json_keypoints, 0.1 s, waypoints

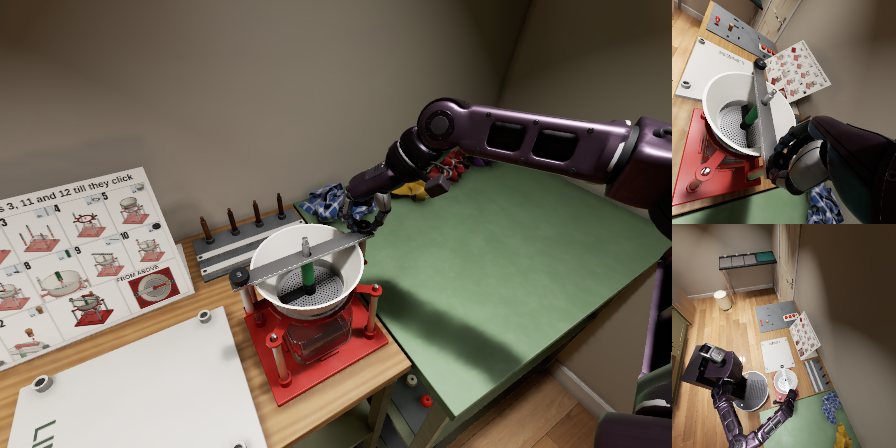R 497 -164 254, -1 -1 -100, 42 91 -1, 18, tips 12 26 104, 21 56 105, 4 56 104, -8 34 53, -18 33 48. Base. Head -14 41. Camera 133 -23 594, 73 -18 -66, -24 -97 0
{"arm": {"points": [497.6, -162.4, 374.4, 488.9, -180.9, 254.7, 504.7, -146.7, 254.2], "thumb": [12.2, 25.7, 103.5], "index": [21.2, 56.0, 105.0], "middle": [3.6, 55.8, 104.5], "ring": [-8.2, 33.6, 53.2], "little": [-17.7, 32.7, 48.1]}, "base": [0.0, 0.0, 0.000], "head": [-0.244, 0.715]}

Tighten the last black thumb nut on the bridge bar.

{"arm": {"points": [497.9, -161.5, 374.4, 486.7, -165.9, 254.5, 507.8, -157.8, 254.4], "thumb": [19.1, 64.8, 80.0], "index": [17.2, 32.0, 94.9], "middle": [4.3, 34.6, 93.9], "ring": [-8.2, 33.6, 50.5], "little": [-16.9, 33.0, 46.6]}, "base": [-0.1, 0.0, 0.000], "head": [-0.233, 0.713]}
